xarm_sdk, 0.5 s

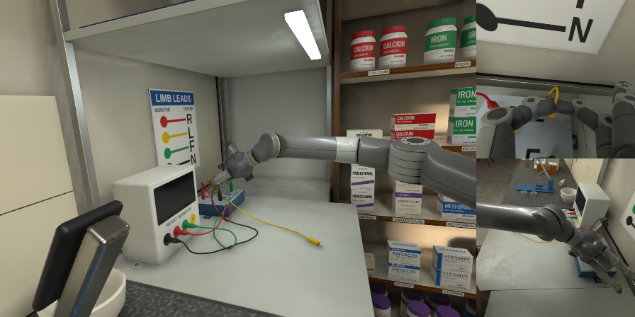R 919 376 83, 57 66 -50, 78 -62 7, 0, tips 0 -12 157, 30 105 172, 0 8 158, -30 112 167. Base. Camera -29 563 352, 94 -29 -19, -30 -95 -6
arm.set_servo_cartesian([918.9, 376.4, 83.2, 172.2, -60.0, 58.2])
arm.set_gripper_position(0)
arm.move_thumb(0.0, -11.8, 156.6)
arm.move_index(30.3, 105.4, 171.9)
arm.move_middle(0.0, 8.2, 158.4)
arm.move_ring(-30.3, 112.1, 167.4)
base.move(0.0, 0.0, 0.0)

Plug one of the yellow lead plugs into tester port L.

arm.set_servo_cartesian([918.9, 375.1, 84.5, 172.9, -59.8, 57.6])
arm.set_gripper_position(94)
arm.move_thumb(0.0, -20.6, 157.8)
arm.move_index(30.3, 118.5, 161.9)
arm.move_middle(0.0, 18.1, 160.1)
arm.move_ring(-30.3, 125.1, 157.0)
